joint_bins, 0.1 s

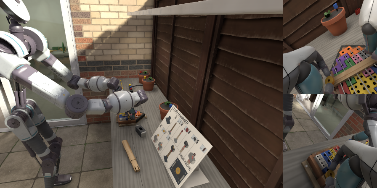R joints 59 20 -52 57 86 -88 -95, 714 -84 830, 1 2 -100, -48 88 1, 9, tips 24 37 134, 26 78 136, 9 54 93. L joints 36 22 -39 94 12 -73 40, 716 91 829, -1 -1 -100, -100 -1 1, 9, tips 23 -37 134, 27 -78 136, 9 -54 93. Torso joints 562. Base. Camera 570 -1225 1571, 19 89 -42, 98 -20 2

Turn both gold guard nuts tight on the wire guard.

127 129 130 130 128 129 131 17 128 129 128 128 127 128 128 128 126 128 129 128 129 131 130 125 18 128 128 128 128 128 127 128 128 126 128 128 128 128
